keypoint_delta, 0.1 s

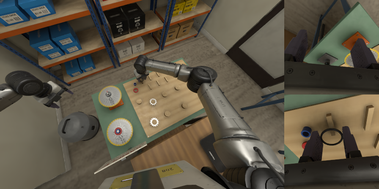R -4 635 380, 0 100 0, 91 0 42, 40. L -430 485 166, 0 100 0, 56 0 83, 85. Base. Camera 688, 0 93 36, 100 0 0

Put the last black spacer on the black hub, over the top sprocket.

R488484490509500504491500496
